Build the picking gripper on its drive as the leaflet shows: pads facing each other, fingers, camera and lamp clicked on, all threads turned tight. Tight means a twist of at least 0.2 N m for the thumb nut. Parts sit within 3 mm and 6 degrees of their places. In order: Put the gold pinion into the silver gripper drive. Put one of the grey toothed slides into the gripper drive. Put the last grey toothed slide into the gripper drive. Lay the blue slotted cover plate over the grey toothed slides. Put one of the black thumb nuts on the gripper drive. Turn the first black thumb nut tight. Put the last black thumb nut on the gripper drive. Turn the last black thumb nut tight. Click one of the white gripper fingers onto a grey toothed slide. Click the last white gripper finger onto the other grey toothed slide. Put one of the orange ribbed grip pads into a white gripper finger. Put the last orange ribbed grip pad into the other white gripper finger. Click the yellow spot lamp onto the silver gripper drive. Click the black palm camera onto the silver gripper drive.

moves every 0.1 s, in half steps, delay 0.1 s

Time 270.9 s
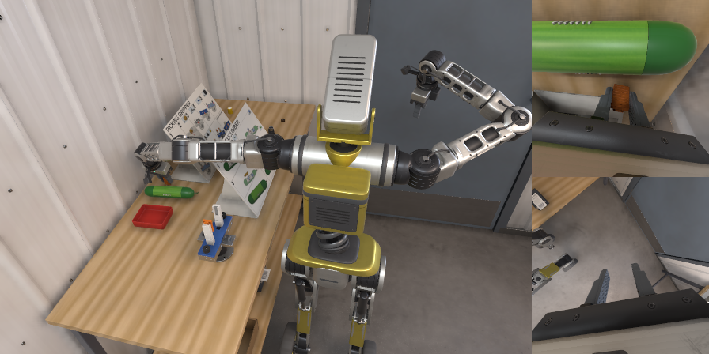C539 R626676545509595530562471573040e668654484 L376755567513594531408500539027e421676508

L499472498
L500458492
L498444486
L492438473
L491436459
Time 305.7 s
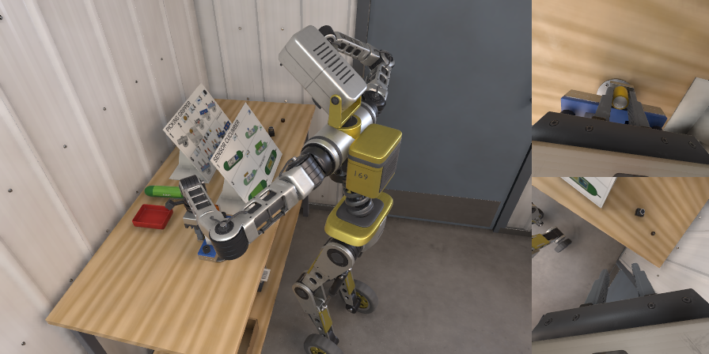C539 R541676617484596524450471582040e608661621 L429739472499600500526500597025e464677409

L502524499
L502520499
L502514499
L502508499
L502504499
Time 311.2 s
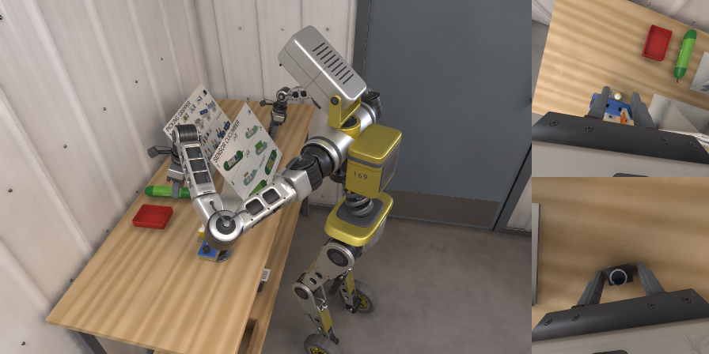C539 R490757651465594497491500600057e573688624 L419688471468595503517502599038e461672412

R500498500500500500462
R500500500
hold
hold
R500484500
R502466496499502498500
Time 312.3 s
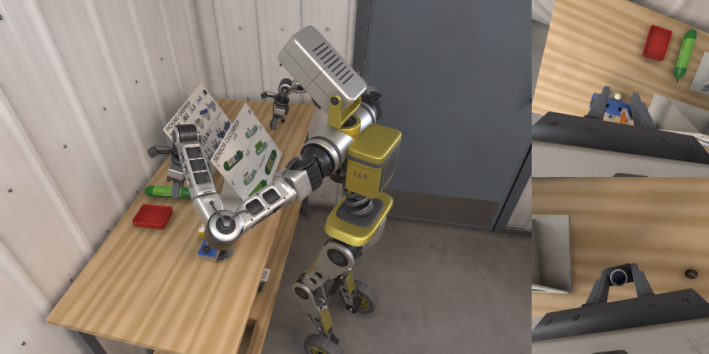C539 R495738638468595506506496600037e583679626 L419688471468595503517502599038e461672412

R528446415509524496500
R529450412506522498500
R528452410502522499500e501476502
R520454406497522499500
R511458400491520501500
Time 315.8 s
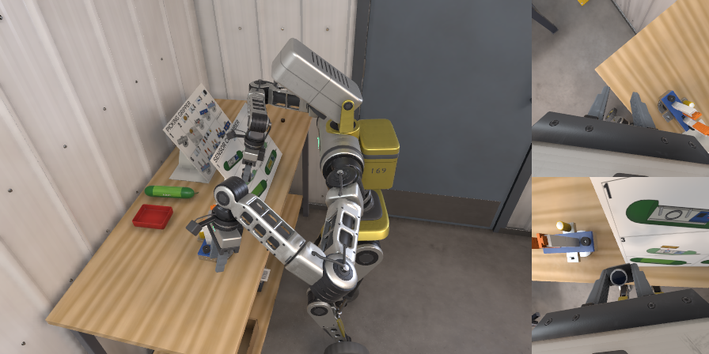C539 R468711509472595488506514599037e484668589 L458688397472595485458502591038e524671373

B500500549
B500500539
R500500502 B500500528
L498500502 B500500516
R500500502
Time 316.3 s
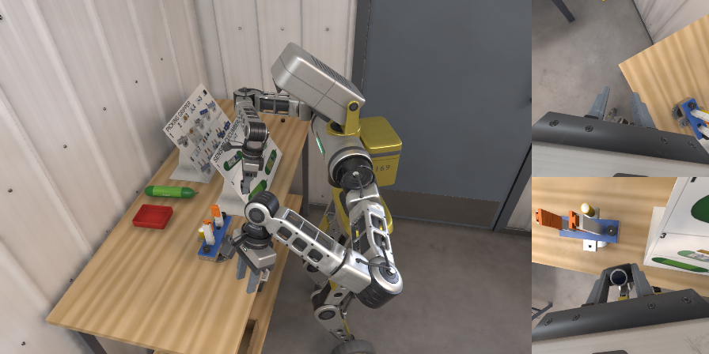C539 R468711494474595484491514599037e470668574 L475688383474595481445502583038e547671369

R500500502 L498500502
hold
hold
R512506500502504500500
R523512495504508501500
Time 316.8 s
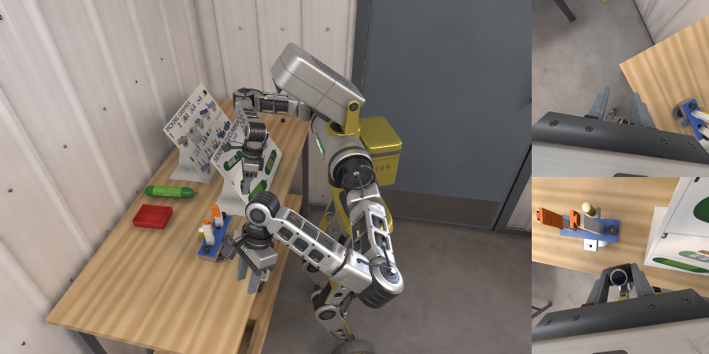C539 R468711494474595484491514599037e469668574 L475688383474595480445502583038e547672369

R514522470506512501500
R496526443506516501500
R468522427508520503500
R448516422508522503500
R438518423507522505500
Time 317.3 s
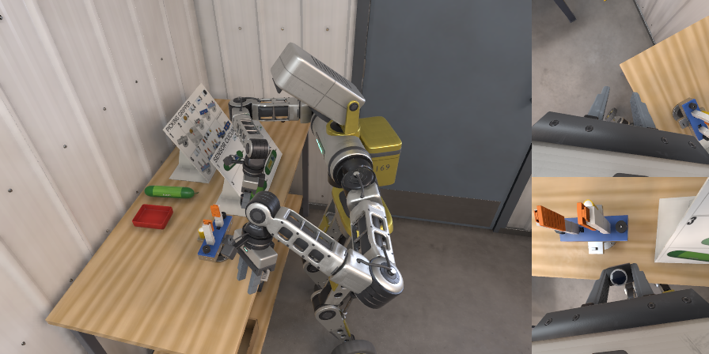C539 R464717479471596496508507599037e466669552 L475688383474595480444502583038e547672369

R437524428507522505500
R448542442507522507500
R462556458507518507500
R479548477505512505500
R493532493
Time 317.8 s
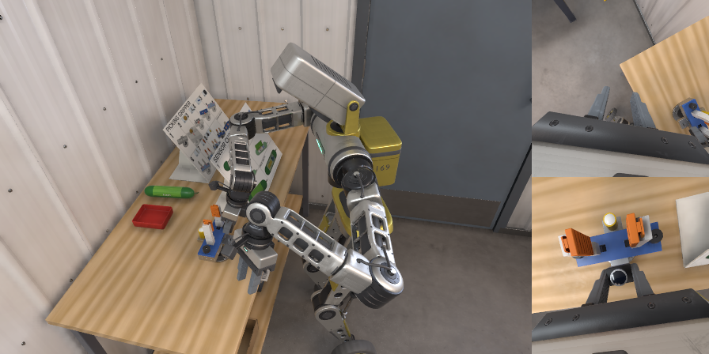C539 R453728466467594508525501597037e469672535 L475688383475595480444502583038e547672369

R498518500500502502500
R500508502
R500502500
hold
hold
hold
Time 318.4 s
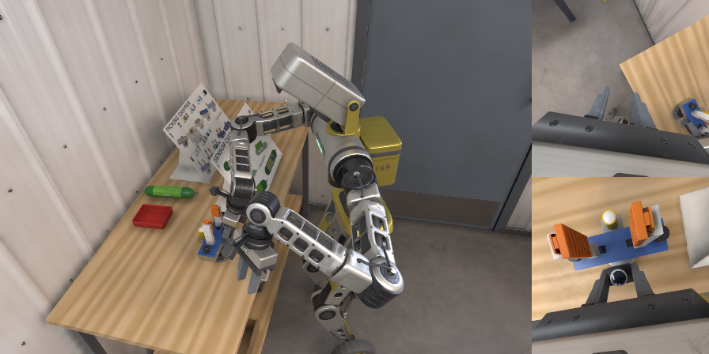C539 R452731465466594509526501596037e469674533 L475688383474595480445502583038e547672369

hold
R500512500
R500524502500498500500
R500522500
R500516500
R500514500
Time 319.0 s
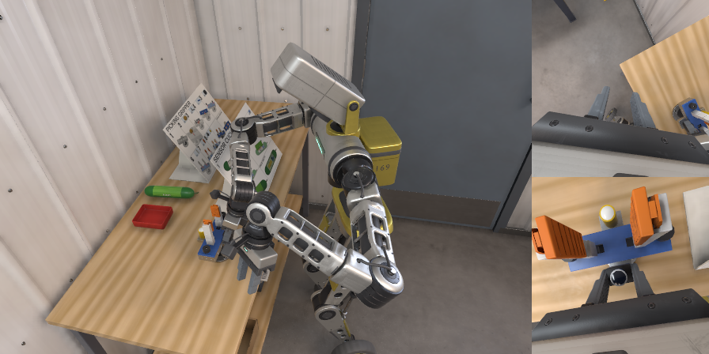C539 R452735465466594508526501597037e469676533 L475688383474595480445502583038e547672369

R500512500
R500506500
R500502500
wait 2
R500506500
R500512500
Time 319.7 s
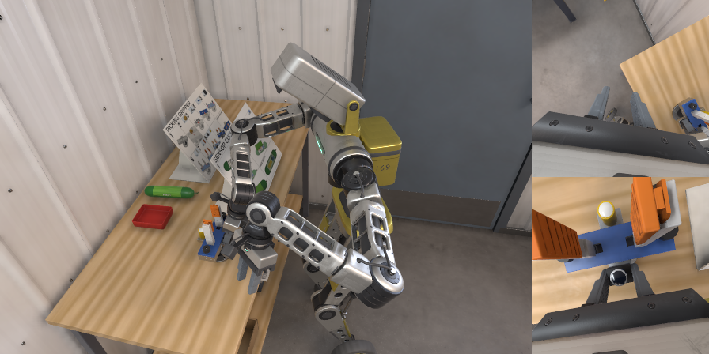C539 R452737466466594508526501597037e470677533 L475688383474595480445502583038e547672369

R500518500
R500520500
R500524500
R500530500
hold
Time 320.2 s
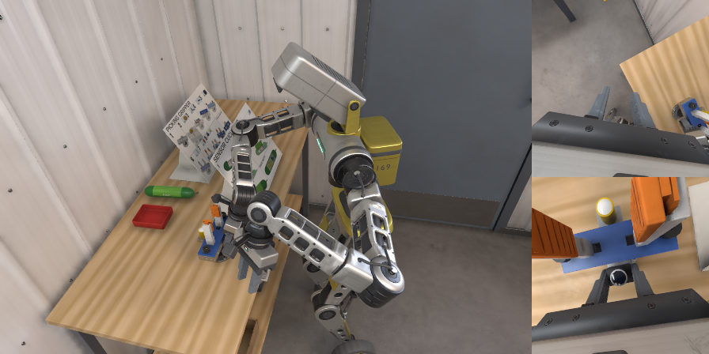C539 R452739465465593508526501597037e470679532 L476688383474595480445502583038e547671369

hold
R500522500
R500514500
R500508500
R500502500
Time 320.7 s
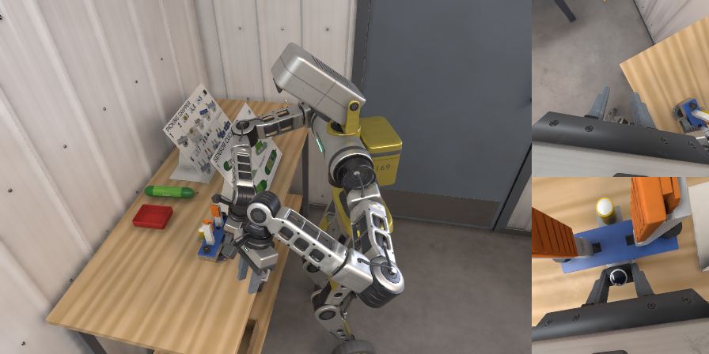C539 R452739465465593509526501597037e470679532 L476688383474595480444502583038e547672369

hold
hold
R500498500
R500496500
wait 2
R500494500
hold
R500494500500500498500
hold
R500496500500500500513
hold
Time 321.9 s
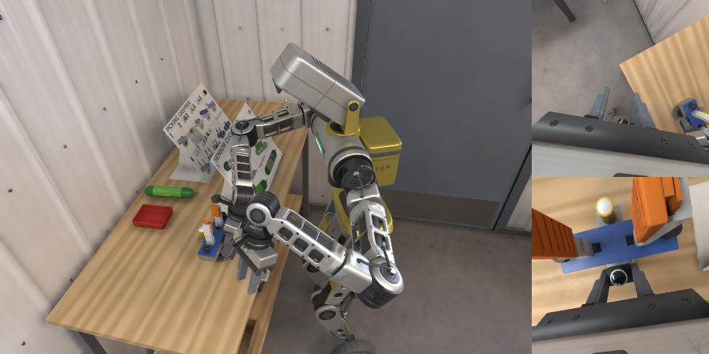C539 R452739465466594509526501597048e470678532 L475688383474595480445502583038e547672369

R502498500500500498500
hold
hold
hold
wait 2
R500486500
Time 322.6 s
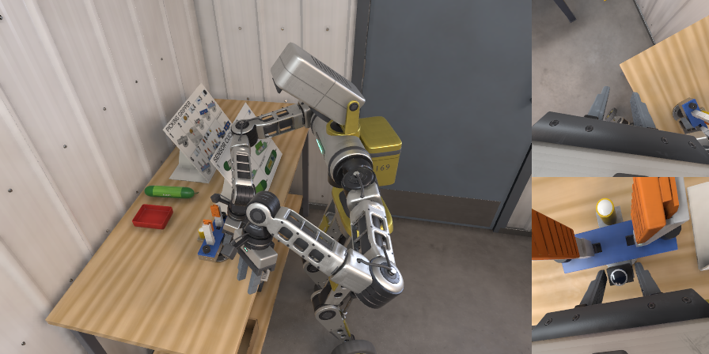C539 R452739465466594509526500597050e470678532 L475688383474595480445502583038e547672369

R500468500
R500450500
R500438500
R504432499
R510430497
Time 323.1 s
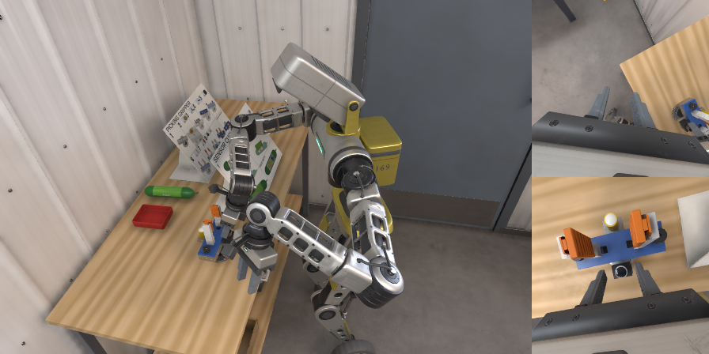C539 R452726465466594509526500597050e469673533 L475688383474595480445502583038e547672369

R525422493
R540416490e508442487
R546416488e516414484
R544422488e520418485
R534442491e518446488
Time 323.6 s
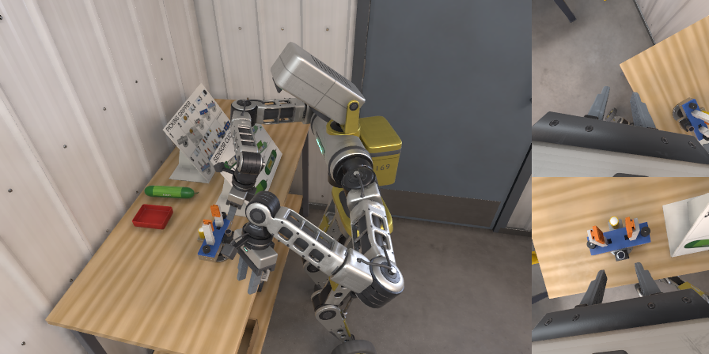C539 R461704463466594508526501597050e471657531 L475689383475595480445502583038e547671369

R521464495e513464492
R510484497e508478497
R502496498e502494498
hold
hold
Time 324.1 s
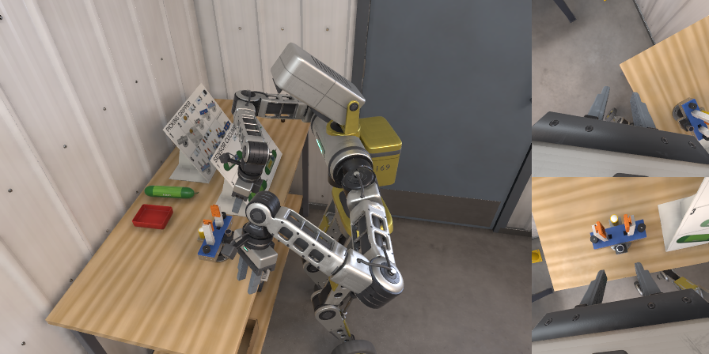C539 R465697462466594509526500597050e474648529 L475688383474595480445502583038e547672369

hold
hold
hold
hold
hold
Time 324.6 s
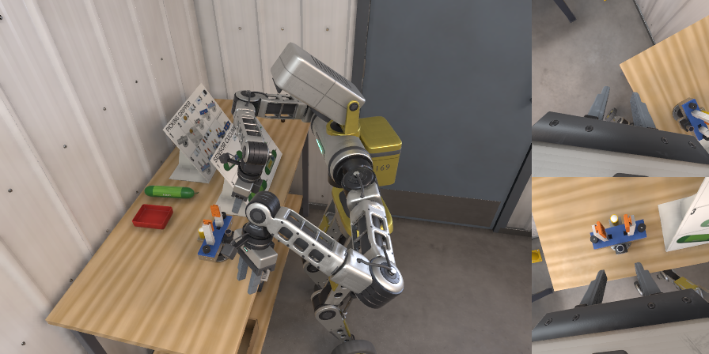C539 R465697462466594509526500597050e474648529 L475688383474595480445502583038e547672369

hold
hold
hold
hold
hold
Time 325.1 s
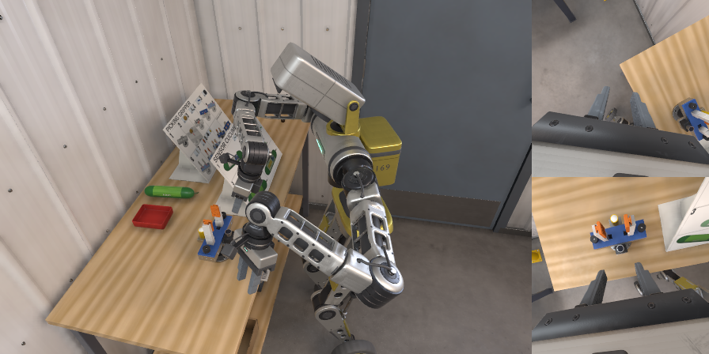C539 R465697462466594509526500597050e474648529 L475688383474595480445502583038e547672369

done
